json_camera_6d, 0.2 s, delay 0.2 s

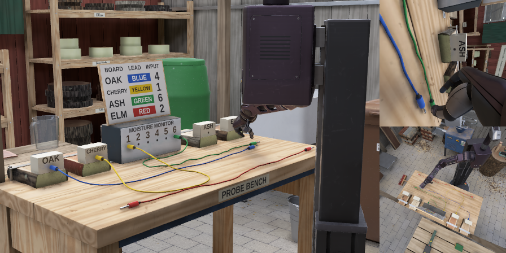R 221 36 2053, 45 63 63, -75 -12 65, 16, tips 13 19 104, 13 59 105, 5 37 62, -8 34 55, -18 32 50. Base. Camera 478, 0 -98 -19
{"arm": {"position": [0.221, 0.036, 2.053], "rotation": [-0.485, 0.765, -0.424, -0.752, -0.117, 0.649], "gripper": 0.016, "thumb": [0.013, 0.019, 0.104], "index": [0.013, 0.059, 0.105], "middle": [0.005, 0.037, 0.062], "ring": [-0.008, 0.034, 0.055], "little": [-0.018, 0.032, 0.050]}, "base": [0.000, 0.000, 0.000]}

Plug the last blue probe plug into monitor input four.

{"arm": {"position": [0.226, 0.042, 2.056], "rotation": [-0.495, 0.763, -0.416, -0.740, -0.119, 0.662], "gripper": 0.016, "thumb": [0.013, 0.019, 0.105], "index": [0.013, 0.059, 0.105], "middle": [0.005, 0.037, 0.062], "ring": [-0.008, 0.034, 0.055], "little": [-0.018, 0.032, 0.050]}, "base": [0.000, 0.000, 0.000]}
